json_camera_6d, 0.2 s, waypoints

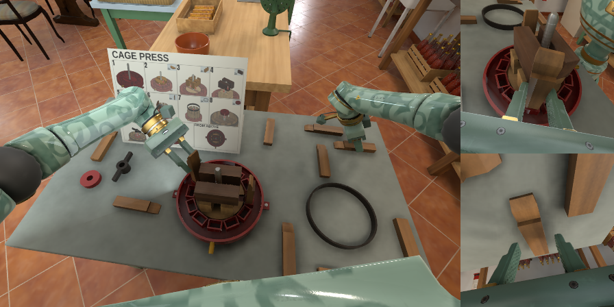R 433 -41 712, 54 54 64, 14 -81 57, 54. L -104 28 568, 66 73 15, -61 65 -46, 29. Base. Camera 592, 0 -58 -82
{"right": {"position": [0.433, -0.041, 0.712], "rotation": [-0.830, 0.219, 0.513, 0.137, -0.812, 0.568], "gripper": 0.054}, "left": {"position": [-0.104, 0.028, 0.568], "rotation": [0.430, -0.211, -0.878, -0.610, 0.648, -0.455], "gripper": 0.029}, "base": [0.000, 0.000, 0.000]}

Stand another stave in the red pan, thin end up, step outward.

{"right": {"position": [0.433, -0.034, 0.720], "rotation": [-0.831, 0.219, 0.512, 0.136, -0.812, 0.568], "gripper": 0.054}, "left": {"position": [-0.104, 0.038, 0.582], "rotation": [0.431, -0.211, -0.877, -0.610, 0.648, -0.455], "gripper": 0.019}, "base": [0.000, 0.000, 0.000]}
